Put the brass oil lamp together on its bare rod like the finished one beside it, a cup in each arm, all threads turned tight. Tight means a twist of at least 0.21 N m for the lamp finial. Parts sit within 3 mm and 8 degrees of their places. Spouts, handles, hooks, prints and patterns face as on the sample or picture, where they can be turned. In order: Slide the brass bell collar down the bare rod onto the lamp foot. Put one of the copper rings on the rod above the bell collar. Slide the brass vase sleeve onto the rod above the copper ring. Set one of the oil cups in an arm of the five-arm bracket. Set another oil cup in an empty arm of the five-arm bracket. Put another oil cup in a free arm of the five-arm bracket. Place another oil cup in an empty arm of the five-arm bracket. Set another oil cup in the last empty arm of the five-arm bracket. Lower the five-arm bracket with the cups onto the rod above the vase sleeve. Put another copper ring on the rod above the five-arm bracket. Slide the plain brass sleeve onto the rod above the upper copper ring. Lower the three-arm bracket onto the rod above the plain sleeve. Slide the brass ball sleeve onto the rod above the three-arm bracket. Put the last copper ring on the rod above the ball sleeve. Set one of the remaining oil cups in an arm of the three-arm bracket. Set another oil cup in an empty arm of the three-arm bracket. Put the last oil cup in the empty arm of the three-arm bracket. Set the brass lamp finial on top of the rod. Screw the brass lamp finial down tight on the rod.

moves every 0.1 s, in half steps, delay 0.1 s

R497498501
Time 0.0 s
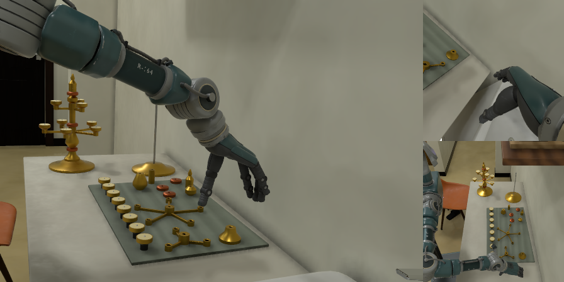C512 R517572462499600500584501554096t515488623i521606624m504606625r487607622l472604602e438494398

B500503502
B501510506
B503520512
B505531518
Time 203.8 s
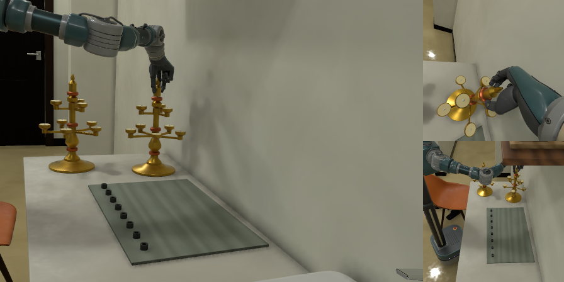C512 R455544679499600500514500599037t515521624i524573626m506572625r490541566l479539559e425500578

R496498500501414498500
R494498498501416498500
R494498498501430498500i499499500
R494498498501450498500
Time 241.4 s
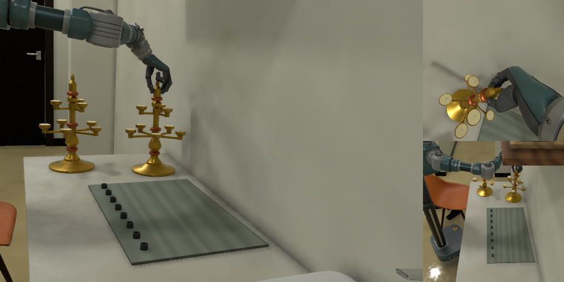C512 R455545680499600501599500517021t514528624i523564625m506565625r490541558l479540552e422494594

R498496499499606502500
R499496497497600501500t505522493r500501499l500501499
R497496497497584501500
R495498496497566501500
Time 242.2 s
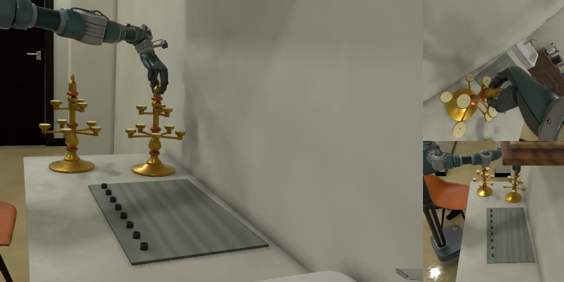C512 R455545680500600501568501426021t513528624i523563625m506565625r490542556l478542551e404493621

R496498498500500500500t507522493r499501499
hold
hold
hold
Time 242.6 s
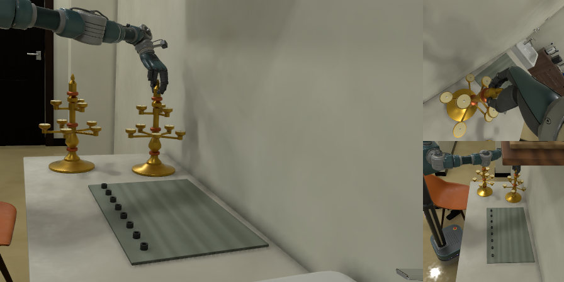C512 R455545680501600501568500426021t514528624i523563625m506565625r489543556l478542551e404493621

Rt506521494
R495498496499498502500t503510498i500495499m500495499
R495498496499492502500t500499500i500501500m500500501
R495498496499476502500m500501500
R494498498499458502500t500499500i499502500m500502500
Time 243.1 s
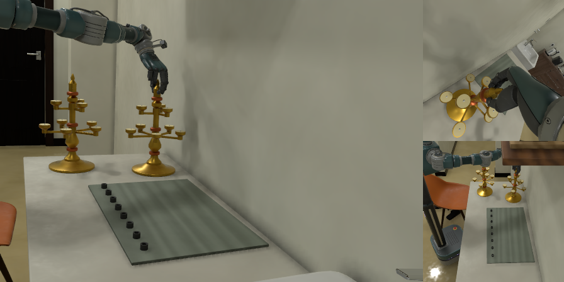C512 R455545680501600501571500430024t514526625i524564626m506566626r489543556l478542551e407494617

R494498498499432502500t500499500i500502500m500502499
R494498498500412500500t500497500i500503500m500503500
R493498495500404500500t500495500i500506500m500506500r500499502l500500502e555500406
R494498498500406500500t501495500m500504500r500498506l501498505e543494412
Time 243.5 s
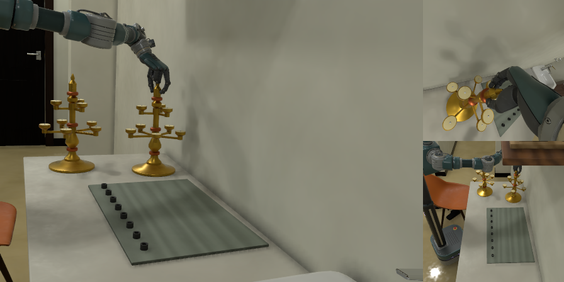C512 R455545680500600500597500477030t514524625i523567626m506569625r489543556l478542551e419495599

R494496500502422501500t501498500i500504500r500499504l501497505
R493498501502444501500r500499507l501498505
R495500502500470500500l500500503
R497500501500490500500r500500504l500500502
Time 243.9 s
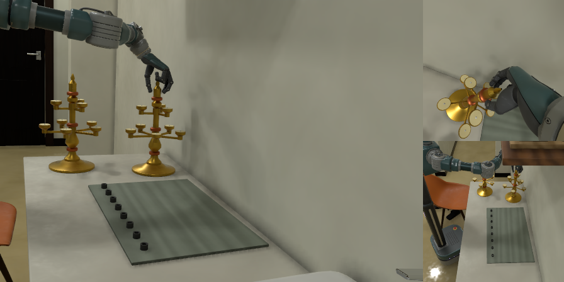C512 R455545679500600501596500528037t515521625i523572626m506572625r490540563l478539557e423495588

Rl500500502
Rr500500501
Rt500504500i500497500m500497500l501500501
R496498498500502500500t500506500i500495500m500495500
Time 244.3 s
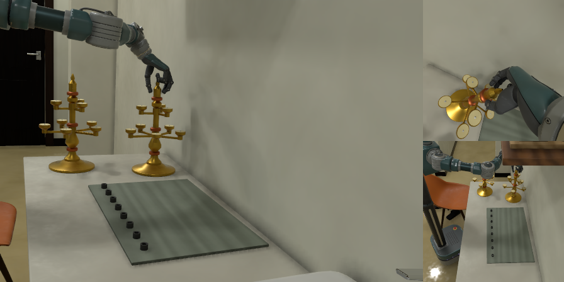C512 R455545680500600500596500530036t515521625i523572626m506572625r490540566l478539559e424495588

R496498498500506500500i500495500m500495500
R496498500500508500500t500505500i500494500m500495500
R496498500500506500500t500501500i500494500m500495500
R498500499500506500500i500494500m500499500
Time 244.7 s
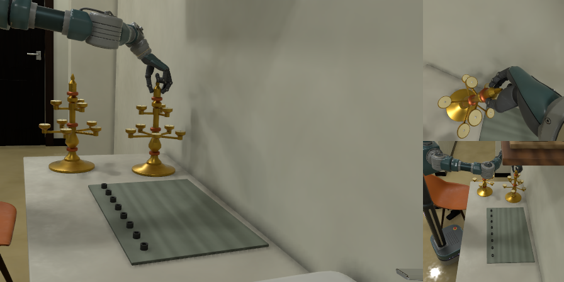C512 R455545679499600500597500526025t514526625i523566626m506566626r490540566l479539559e423495589

R496500498500510500500t501506499i500498499m500498499
R496500498500524500500t502515496i499496498m500495498r500500498l500500498
R496500498500542500500t502518495i499494497m500493497r500500497
R496500498500564500500l501500497
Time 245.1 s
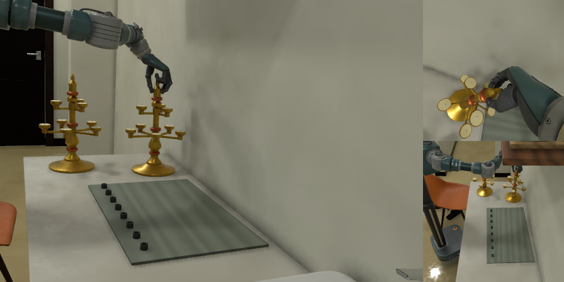C512 R455545679499600501599501512023t514528624i524564625m506565625r490540565l479539558e422495593

R498498499499584502500i499492498m500492497r500500497e461494583
R498498499497592501500r500500497l501501498
R496498498498590499500t503518495i499492498l500500498
R495500496498574499500t504520494i499491498m499491497r500500497l500500498
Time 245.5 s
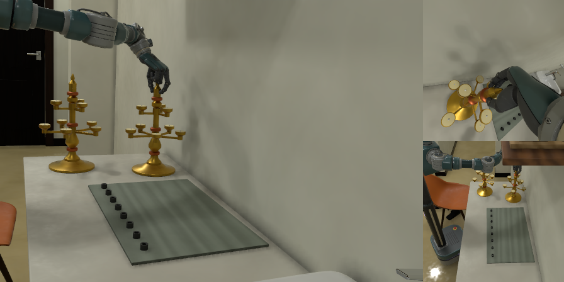C512 R455545680499600501592501460022t514528624i524564625m507565625r490540562l479540556e415495607

R495500496500552500500t504522493i498490497m499489496l500500498
R495500496500528500500r500501497l500501498
Rl500501498
Rr500501498l500501498
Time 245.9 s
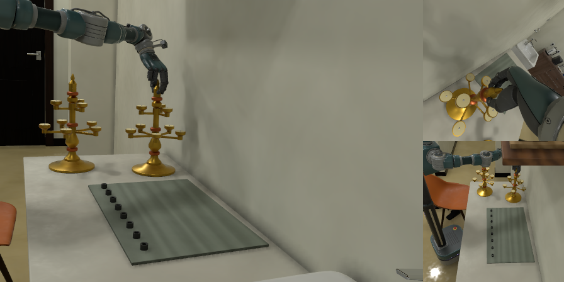C512 R455545680500600501567501426021t514528624i524564625m506565625r490541558l478540553e404493621

hold
Rt503517495i499492498m500493497r500501499
R495500496500496500500t501506499i500497499m500497499r500500501
R495500496500490500500t500499500i500501500m500501500l500500501
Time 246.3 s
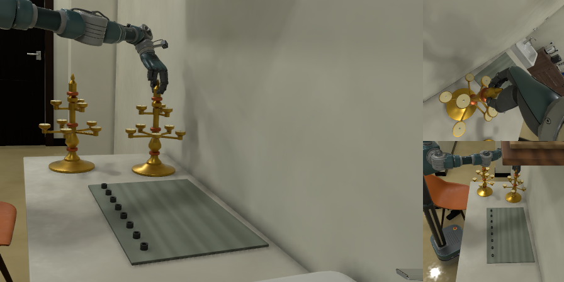C512 R455545679500600501568501427022t515528624i524564625m507565625r490542557l478541551e405493620

R496498498500474500500m500501500
R496498498500452500500t499499500i499502500m500502500
R498498499501428498500t499498500i500502500m500502500e555504425
R498498499501408498500t500495500i500506500m500505500r500500501l500499501
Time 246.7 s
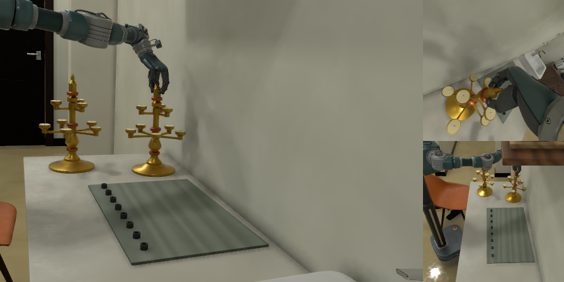C512 R455545679500600500589500454027t515525625i524566625m506567625r490541558l478541552e414495609

R496498498502398501500t500494500m500505500r500500503
R496498500502396501500t500497500r500500504l501498503
R495496502503394499500r500499503l501498503e536494409
R495496502503394499500r500500502l501498503
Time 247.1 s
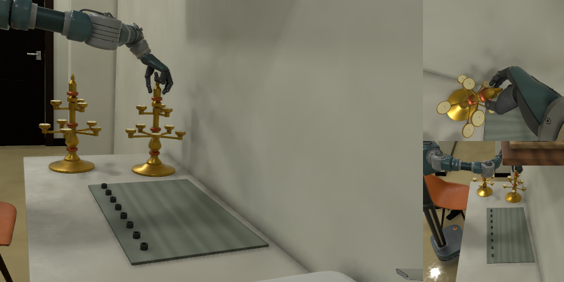C512 R455545679499600500598501519036t514521625i524572625m507572625r490541561l478539554e422496593

R496496500503398499500r500500502l501500502
R496496500503404499500r500500502l501500502e512498451
R497496501503410499500r500500502
R499496502503416499500r500500502l500500502
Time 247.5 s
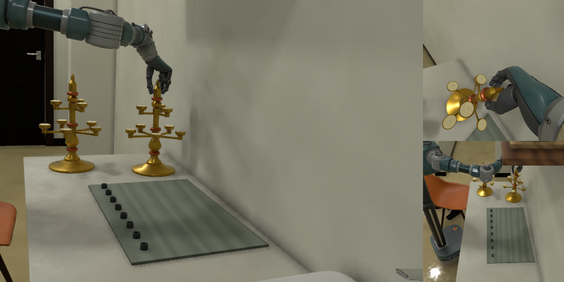C512 R454545679499600500552501585036t514521625i524572625m506572625r490541564l479538558e426494577

R498498499502422501500r500500502
R498496499502432501500
R496498498503442499500l500501501
R496498500503464499500
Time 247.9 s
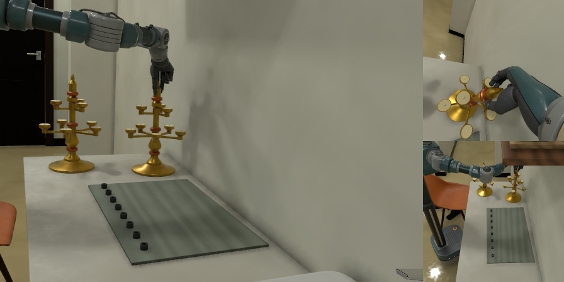C512 R455545679499600500508500600036t514521625i524572625m506572625r490541566l479538559e426496578

hold
R496498498
hold
hold
hold
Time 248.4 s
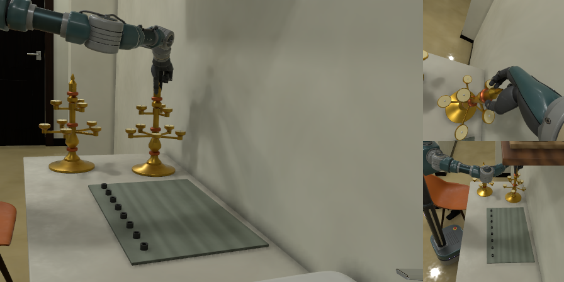C512 R454545679499600501498499600036t514521625i524572625m506572625r490541566l479539560e425497580

R498498499
R498498499
hold
hold
R496500498498504499500t501506500i500495500m500495500
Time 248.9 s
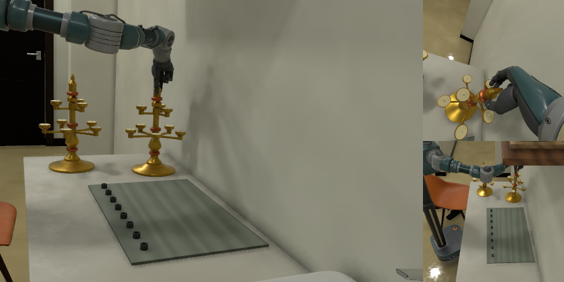C512 R455545679499600501498499600036t514521625i524572625m506572625r490541566l479539560e425497580

R496500498498506499500e501492503
R496498498500506500500t500506500i500495500m500495500
R496496498500506500500t500505500i500494500m500495500
R496498500501508498500t500500499i500495500m500495500
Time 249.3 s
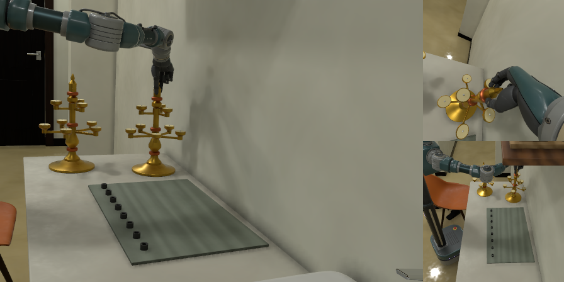C512 R455545679499600500502500600025t515527625i524566626m506566625r490541566l479539560e426496579

R496498500501508498500t500502500i500499500m500499500
R496500498500510500500t501514496i499496498m500496498r500500499l500500499
R496498498500516500500t503525493i498491497m499491496r500500497l500500497
R496498498500522500500t504531488i498486495m499487494l501500497
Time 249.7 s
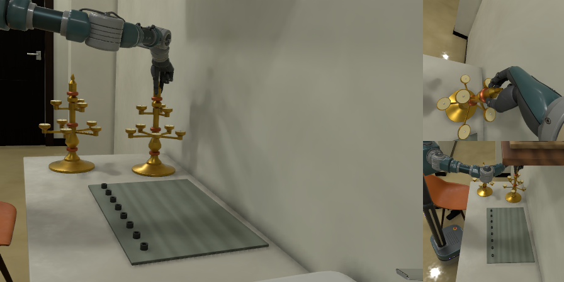C512 R455545679499600500511500599022t514528624i524564625m506565625r490541565l478539558e426496578

R497498501500528500500r500500497
R497496501500532500500i498485495m499486494r500500497l501501498
R497496501500532500500t505529489l500500498
R497496501500532500500r500500497l500500498
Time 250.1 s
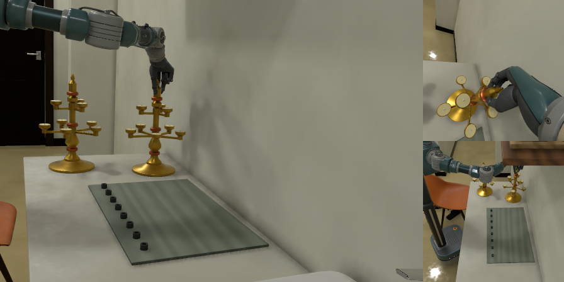C512 R455545679499600500533500594020t514529624i525564625m505564625r490541561l479540555e426495576

R497496501500532500500r500500497l500500498
R497496501501532498500
R497496501501534498500r500501497l500501498
R497496501500534500500e499492513
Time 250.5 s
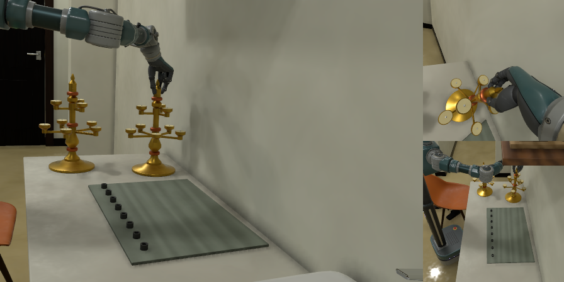C512 R455545679500600501555500584020t514529624i525563625m505564625r490541558l479540553e426494576

R497496501500532500500
R499496502500532500500t506530488i496486495r499501499l500501499
R500496500500532500500
R500496500500532500500
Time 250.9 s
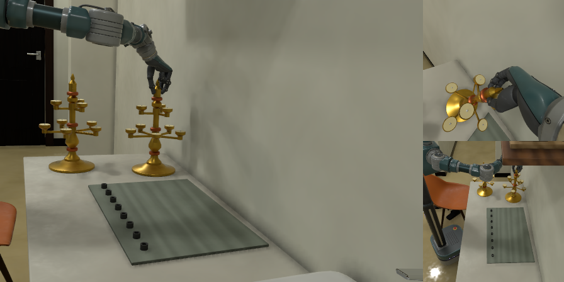C512 R455546679499600501573500568020t513529624i524563625m505564625r490542556l478541552e426493579

R500496500498534499500
R500496500498534499500
R501496498500532500500t508530488r500501499
R501496498500532500500
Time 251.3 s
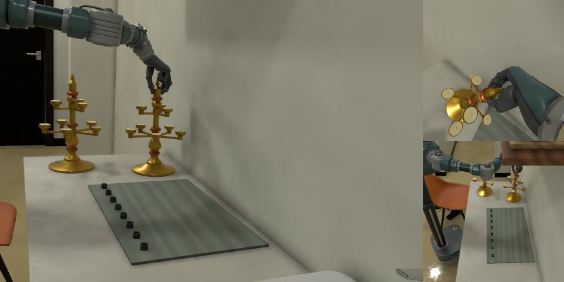C512 R455545679499600501587500549020t512529624i524563625m505564625r490542556l478542551e425493583

R501496498498534499500e492496529
R501496498498534499500
R501496498500532500500
R501496498500526500500
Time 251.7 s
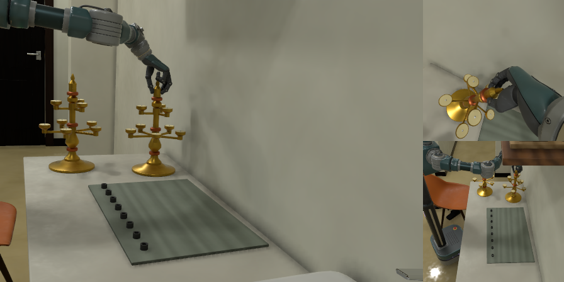C512 R455545680499600501596500528020t512529624i524563625m505564625r490543556l478542551e424493588

R499498497498518499500t510531488m501487495
R500496496498512499500
R500496496500512500500
R499498497500512500500
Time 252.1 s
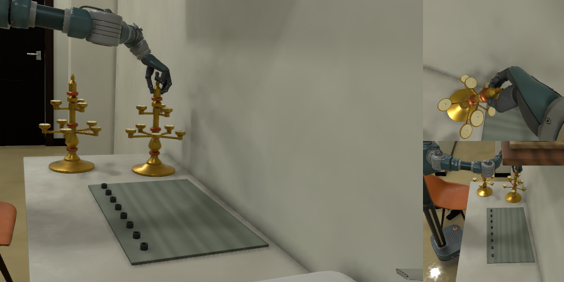C512 R455545680499600501598500517020t512528624i524563625m507564625r490543556l478542551e423493590

R499498497498512499500
R499498497497512501500
R502498496499512502500
R500498496500512500500t511531488
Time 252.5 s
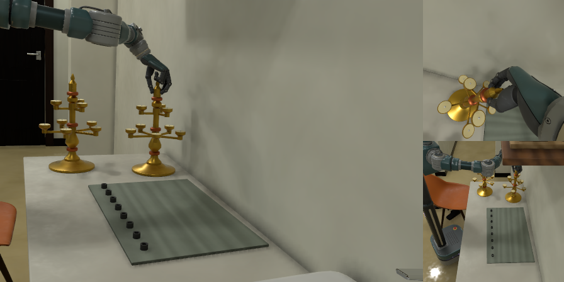C512 R455545680499600501600501510020t512528624i524563625m507564625r490543556l478542551e422493593

R500498496498512499500
R499498497498512499500
R500498496500514500500
R500498496500516500500t512531487m499486494
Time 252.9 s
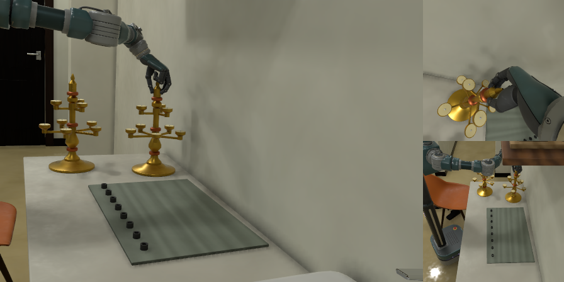C512 R455545679500600501600500501020t512528624i524563625m507564625r490543556l478542551e421494595

R500498496498516499500e493492517
hold
hold
hold
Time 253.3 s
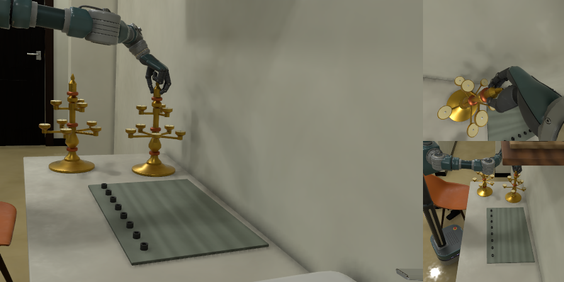C512 R455545679500600501600500495020t513528624i524563625m507564625r490543556l478542551e421492596

Rt507516496i498493498m499493498
Rt499500500i500499500m500499500
R500498496499504502500t500499500i500501500m500501500
R499498497t500499500i500502500m500502500
Rt501500500i500502500m500503500
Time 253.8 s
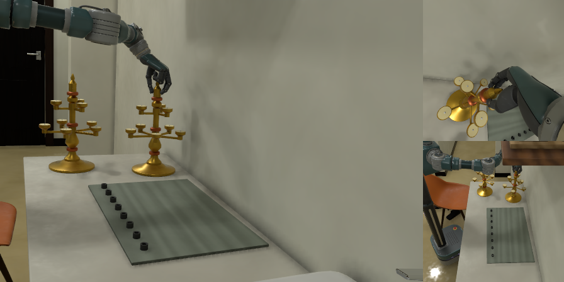C512 R455545679499600501600501494025t512525625i524564625m506565625r490543556l478542551e421492596

Rt500499499i500503500m500503500
Rt501493499i500508500m500508500r500499504l500499502
Rt502491499i500509500m500508500l501498505
Rt502493500i500507500r500497504l500499504
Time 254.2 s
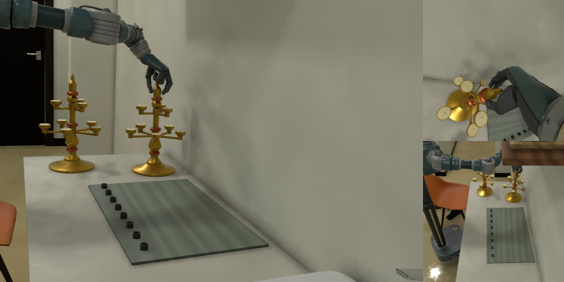C512 R455545679499600500600501493039t513519624i524572625m506573625r490542559l478540553e420492597

Rt501498500i500504500m500503500r500499505
Rt501501501r500499505l500500502
hold
Rr500500502
